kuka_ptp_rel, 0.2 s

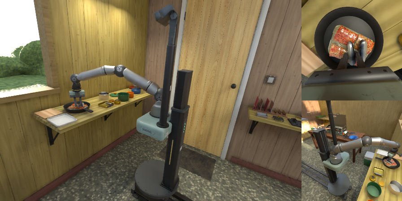R joints -13 61 32 53 -29 72 68, 659 307 49, 0 0 -100, -48 -88 0, 25. Torso joints 469. Base. Camera -442 989 523, 47 -82 -32, -85 -52 7

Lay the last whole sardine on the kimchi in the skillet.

PTP_REL {A1 1.06, A2 -2.44, A3 0.06, A4 2.43, A5 0.11, A6 0.62, A7 -1.20}
